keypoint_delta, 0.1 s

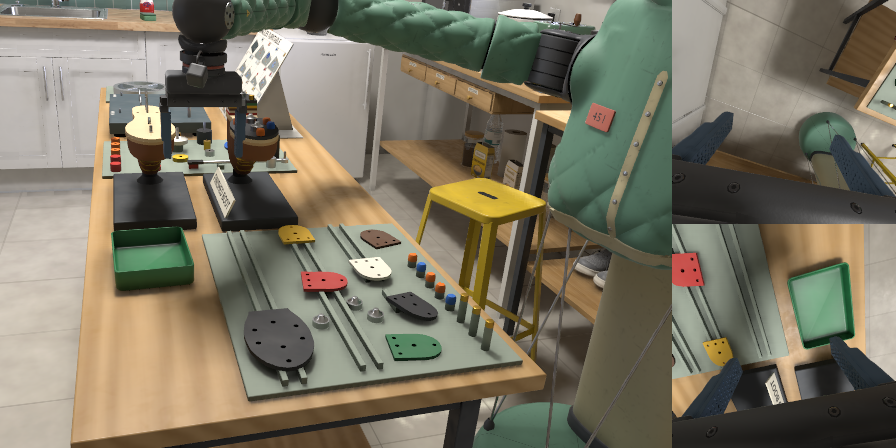R -190 305 1001, -1 100 0, -95 -1 -30, 100. L 415 150 461, 0 100 0, -45 0 89, 110. Base. Camera 1306, 3 39 92, 100 -7 0

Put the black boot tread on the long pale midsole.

R530528451500501499500501499 L500500500500500500500500500 B500500500
